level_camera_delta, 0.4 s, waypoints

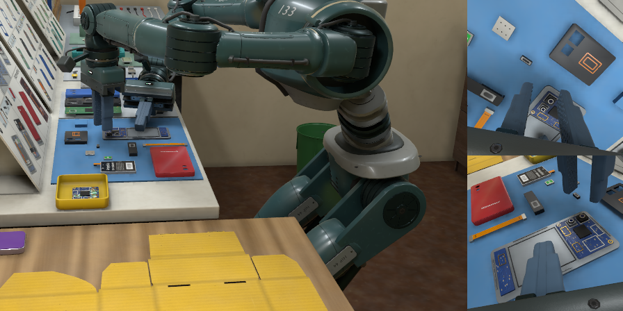R -178 469 1451, -10 43 -90, -99 -1 10, 0. L -246 445 1384, 0 100 0, -56 0 83, 30. Base. Camera 487, 2 34 94, 100 -5 0

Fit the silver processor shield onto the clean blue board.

R500515502505500498500 L491497450499421499505 B500500500
